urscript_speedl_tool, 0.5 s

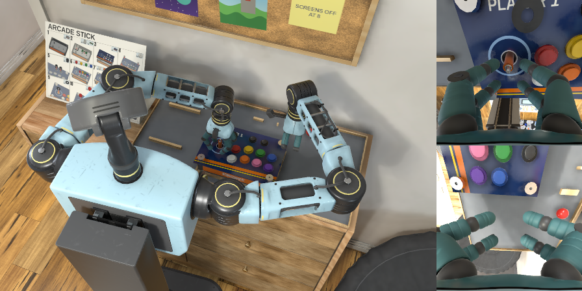R 219 1066 798, 0 100 0, 28 0 96, 31, tips 19 -24 109, 19 24 110, -19 23 109, -19 -23 109. L -16 1129 832, -7 100 -1, 91 6 -41, 26, tips 18 22 131, 19 -21 131, -19 -21 132, -19 21 131. Base. Camera 1227, -1 81 59, 100 1 0

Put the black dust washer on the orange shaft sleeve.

speedl(in_tool([0.039, 0.012, -0.029, 0.00, 0.01, -0.26]), a=5) # right
rq_move(178) # right
set_thumb([0.000, -0.004, 0.000]) # right
set_index([0.000, 0.004, 0.000]) # right
set_middle([0.000, 0.003, -0.001]) # right
set_ring([0.000, -0.003, -0.001]) # right
speedl(in_tool([-0.004, -0.009, -0.069, 0.00, 0.00, 0.00]), a=5) # left
rq_move(184) # left
set_thumb([0.000, 0.004, 0.000]) # left
set_index([0.000, -0.006, 0.000]) # left
set_middle([0.000, -0.006, 0.000]) # left
set_ring([0.000, 0.006, -0.001]) # left
set_base([0.000, 0.000, 0.000])
